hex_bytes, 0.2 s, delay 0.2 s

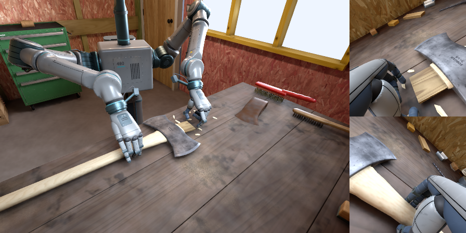R -116 452 459, 0 100 0, 62 0 -79, 35, tips 10 18 122, 21 69 123, 4 67 123, -13 67 119, -28 100 99. L 90 457 619, -22 97 -14, -59 -1 81, 29, tips 15 -14 110, 16 -80 110, 7 -37 86, -8 -31 78, -18 -32 70. Camera 1437, 2 57 82, 100 -4 0

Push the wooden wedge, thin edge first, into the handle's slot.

800800800800800800C7E80080080080080080080080080080080080080080080080580481B8077F7809E517F87D88007F981E800800800800800800800800800800
